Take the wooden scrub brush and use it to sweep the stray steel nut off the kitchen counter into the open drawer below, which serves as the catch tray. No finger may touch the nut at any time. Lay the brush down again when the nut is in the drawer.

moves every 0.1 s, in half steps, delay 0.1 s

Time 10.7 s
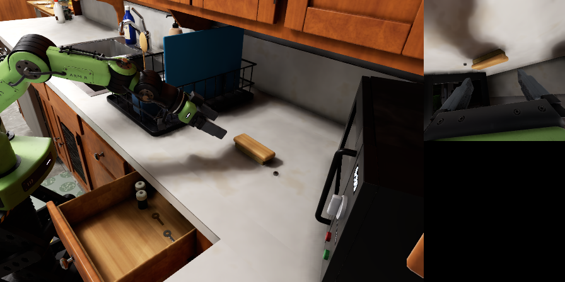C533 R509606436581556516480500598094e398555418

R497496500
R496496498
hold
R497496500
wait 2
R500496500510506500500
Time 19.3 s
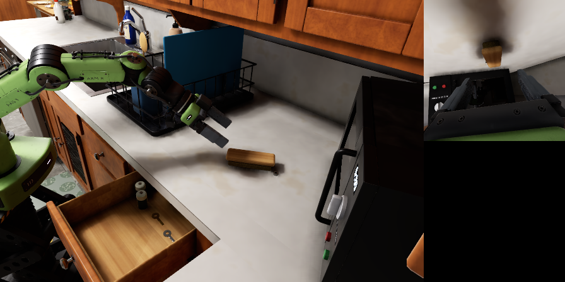C533 R514607424581557489513500599094e404562423

R514536499500508497500
R520554500500508497500
R522558499500506497500
R519550499
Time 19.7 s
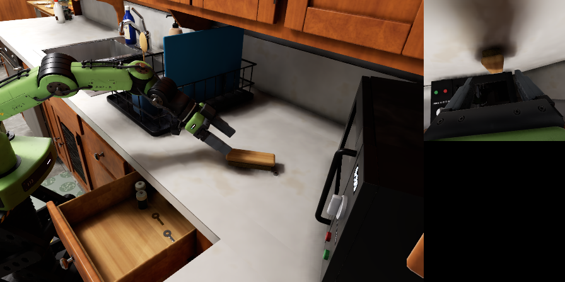C533 R518617424581556485518500598080e408570425

R513538498
R506518498
hold
hold
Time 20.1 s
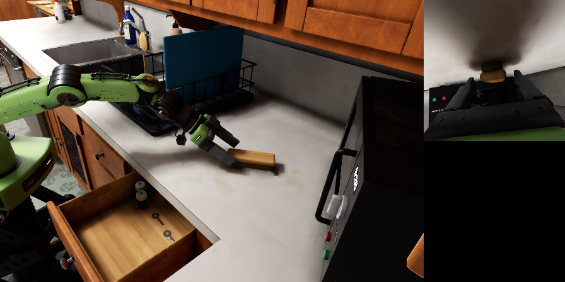C533 R520622424581556485518500598080e410574426

R496498498500502500460
R497498500500502500460
R497498500500500500460
hold
R496496498500500500460
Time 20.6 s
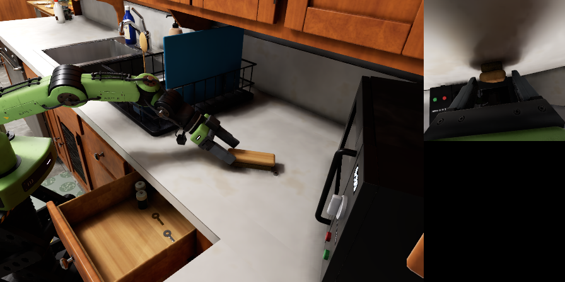C533 R520622424581556484519500598057e410575427

R497496500500500500460
R497498500500500500490
R497498500500500500490
R496498498500500500490
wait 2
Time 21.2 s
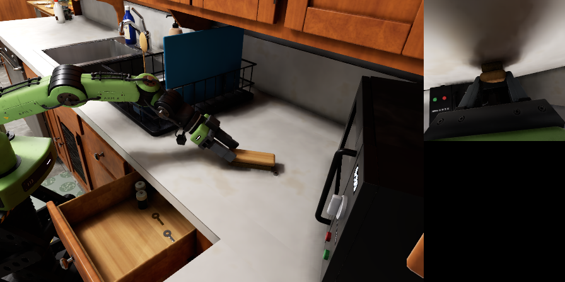C533 R520622424581556484519500598049e410575426

hold
hold
R502478499
R507462500503500498500
R510464500515502494500
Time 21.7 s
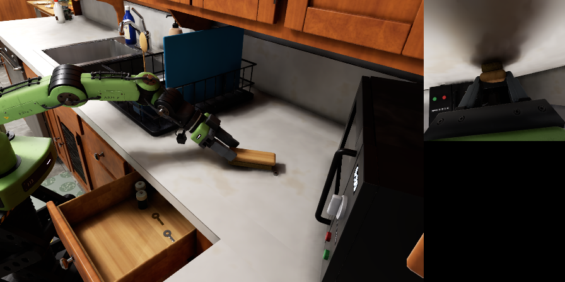C533 R521619424581556485519499598049e411575427

R513480501527504493500
R516490501534504492500
R518492501536504491500
R518494501533502491500
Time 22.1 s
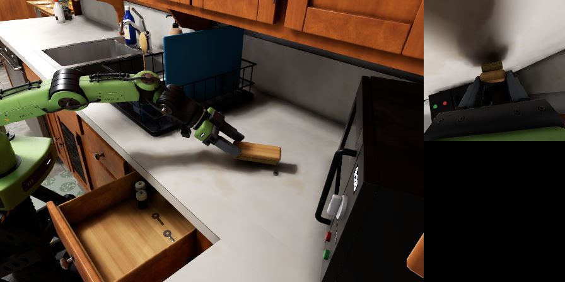C533 R525616425584555495521477595049e412578424

R517494500531502492500
R513494501524502495500
R507496500515502497500
R501496502508500497500
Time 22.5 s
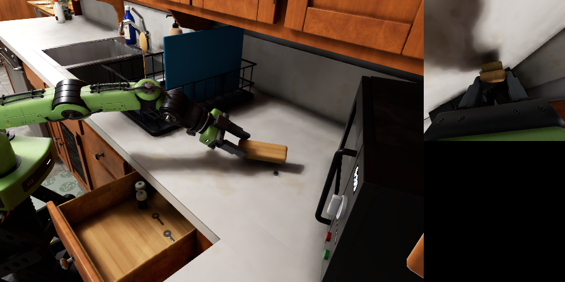C533 R528616425586552503521460589049e413583423

hold
hold
hold
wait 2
R494512492502496499500
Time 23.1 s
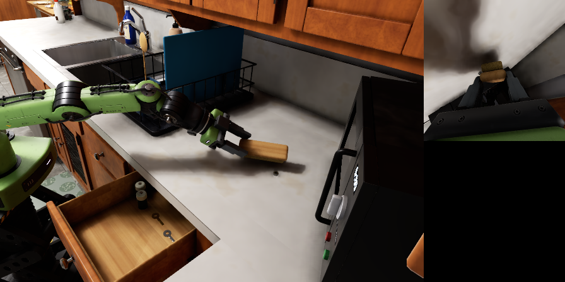C533 R528616425586551503521459589049e413583422

R491526482502494499500
R489522468
R488508464500504500500
R488498464496518501500
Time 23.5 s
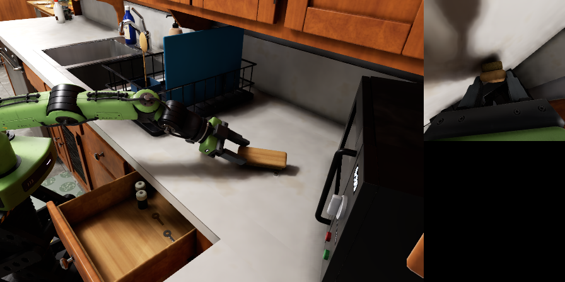C533 R527620419586551505520458589049e412582415

R488498464491532502500
R485498459490538503500
R479496448490538503500
R467496435489538505500
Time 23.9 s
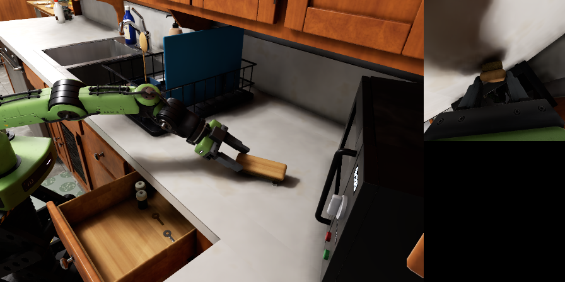C533 R525620411583552481541464584049e412581421

R460498428486536508500
R451498427485534511500
R447500427485532511500e505510514
R443500433488530511500
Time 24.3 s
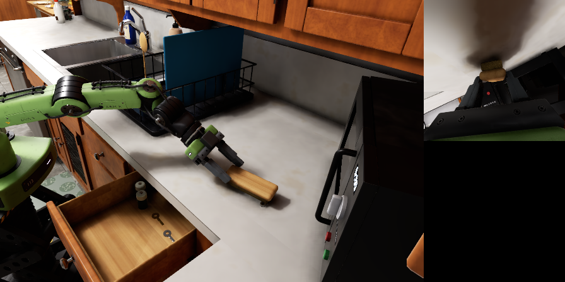C533 R516620396572554457563476574049e413581425

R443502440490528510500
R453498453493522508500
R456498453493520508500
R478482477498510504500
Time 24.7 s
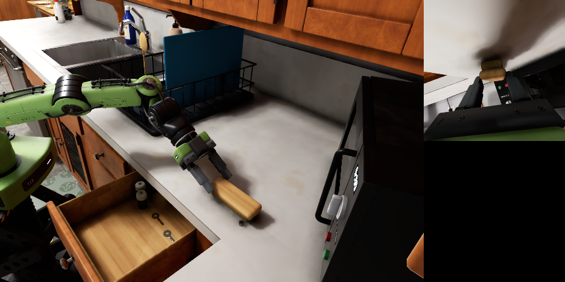C533 R507620385561555443575483564049e412580425

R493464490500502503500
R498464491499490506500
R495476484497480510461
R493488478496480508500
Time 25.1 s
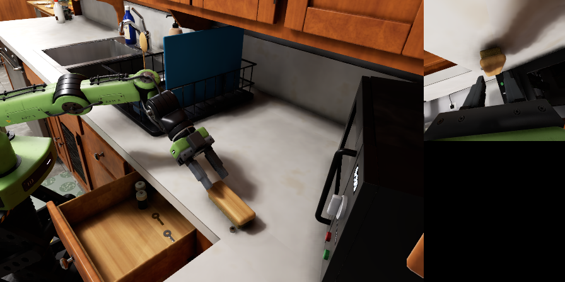C533 R506614382562557446571489569039e411577423

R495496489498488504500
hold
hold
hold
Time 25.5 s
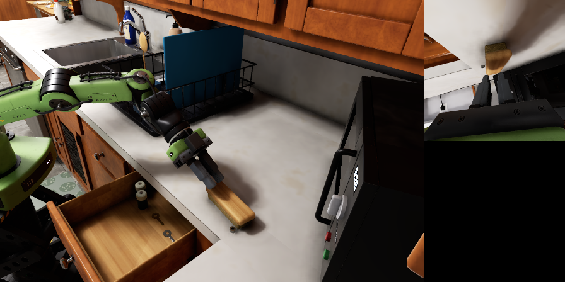C533 R506614381563558448569490572000e410574419

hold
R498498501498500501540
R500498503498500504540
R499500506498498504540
